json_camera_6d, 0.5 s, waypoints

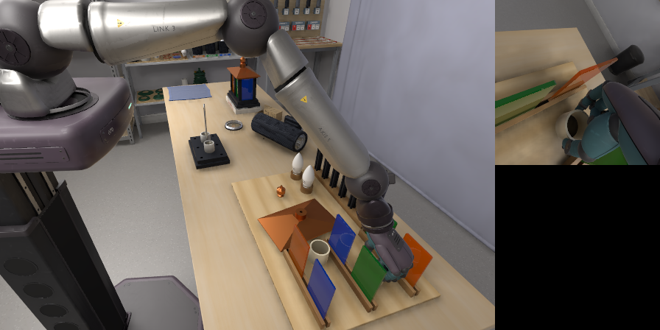R 293 235 612, -13 75 65, 75 51 -43, 27, tips 15 17 124, 15 74 125, 6 43 68, -10 40 60, -21 40 54. Base. Camera 578, 1 -83 -56
{"arm": {"position": [0.293, 0.235, 0.612], "rotation": [0.652, -0.429, 0.626, 0.747, 0.506, -0.431], "gripper": 0.027, "thumb": [0.015, 0.017, 0.124], "index": [0.015, 0.074, 0.125], "middle": [0.006, 0.043, 0.068], "ring": [-0.010, 0.040, 0.060], "little": [-0.021, 0.040, 0.054]}, "base": [0.000, 0.000, 0.000]}

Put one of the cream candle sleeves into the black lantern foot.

{"arm": {"position": [0.294, 0.199, 0.588], "rotation": [0.652, -0.429, 0.626, 0.747, 0.506, -0.431], "gripper": 0.012, "thumb": [0.015, 0.029, 0.123], "index": [0.016, 0.062, 0.123], "middle": [0.006, 0.044, 0.064], "ring": [-0.010, 0.041, 0.058], "little": [-0.021, 0.041, 0.052]}, "base": [0.000, 0.000, 0.000]}
